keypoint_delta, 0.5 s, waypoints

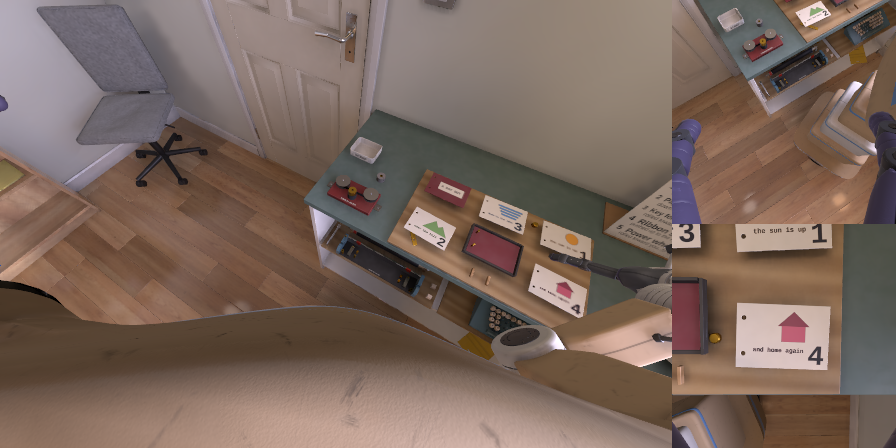R 584 522 131, 20 93 31, 84 0 -55, 126, tips 0 -101 127, 0 102 129. L -300 144 144, 56 76 32, 48 2 -88, 126, tips 0 75 146, 0 -74 147. Base. Head 8 62. Camera 668, 0 88 47, 100 0 0

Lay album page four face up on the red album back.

R499526500t500514513i500485510 L500500500 B500500500
